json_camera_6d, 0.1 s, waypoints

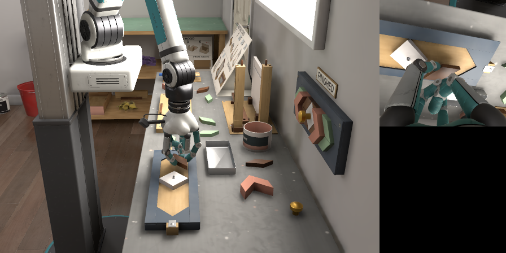R -28 90 1197, 0 91 41, 69 -30 66, 27, tips 0 -22 147, -21 7 88, 12 17 147, -12 17 147, 14 5 114. Base. Camera 622, 0 -91 -41
{"arm": {"position": [-0.028, 0.090, 1.197], "rotation": [-0.722, -0.278, 0.633, 0.692, -0.295, 0.659], "gripper": 0.027, "thumb": [0.000, -0.022, 0.147], "index": [-0.021, 0.007, 0.088], "middle": [0.012, 0.017, 0.147], "ring": [-0.012, 0.017, 0.147], "little": [0.014, 0.005, 0.114]}, "base": [0.000, 0.000, 0.000]}

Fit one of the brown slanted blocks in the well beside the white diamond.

{"arm": {"position": [-0.027, 0.090, 1.196], "rotation": [-0.723, -0.283, 0.630, 0.691, -0.298, 0.659], "gripper": 0.012, "thumb": [0.000, -0.016, 0.144], "index": [-0.020, 0.006, 0.092], "middle": [0.011, 0.014, 0.145], "ring": [-0.012, 0.013, 0.145], "little": [0.016, 0.006, 0.109]}, "base": [0.000, 0.000, 0.000]}
